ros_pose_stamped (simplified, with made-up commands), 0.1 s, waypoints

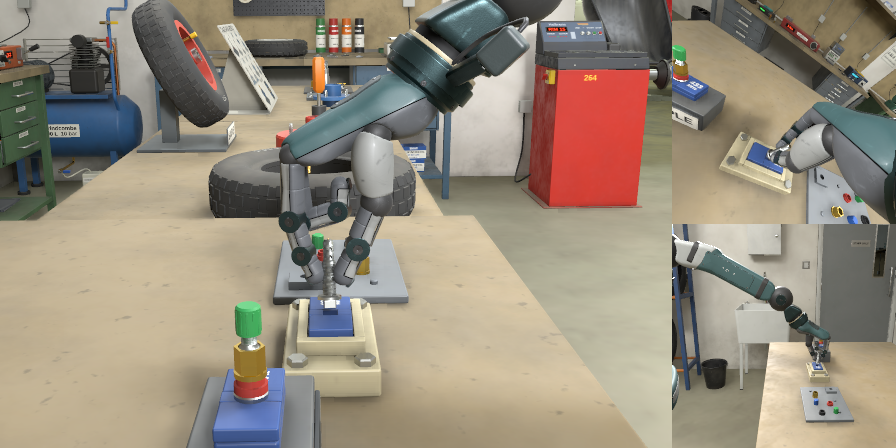R 618 -151 69, 10 12 -99, 88 -48 3, 0, tips 15 38 124, 16 57 125, 7 44 63. Camera 787 335 240, -32 -91 -26, -94 34 -1
pose: {position: {x: 0.6179, y: -0.1515, z: 0.0686}, orientation: {x: -0.857, y: -0.510, z: -0.073, w: 0.028}}
gripper: {position: 0.0000}
thumb: {thumb_x: 0.0149, thumb_y: 0.0380, thumb_z: 0.1240}
index: {index_x: 0.0161, index_y: 0.0575, index_z: 0.1250}
middle: {middle_x: 0.0065, middle_y: 0.0440, middle_z: 0.0631}

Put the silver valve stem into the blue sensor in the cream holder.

pose: {position: {x: 0.6178, y: -0.1520, z: 0.0651}, orientation: {x: -0.855, y: -0.513, z: -0.071, w: 0.027}}
thumb: {thumb_x: 0.0160, thumb_y: 0.0472, thumb_z: 0.1209}
index: {index_x: 0.0179, index_y: 0.0486, index_z: 0.1219}
middle: {middle_x: 0.0065, middle_y: 0.0440, middle_z: 0.0637}
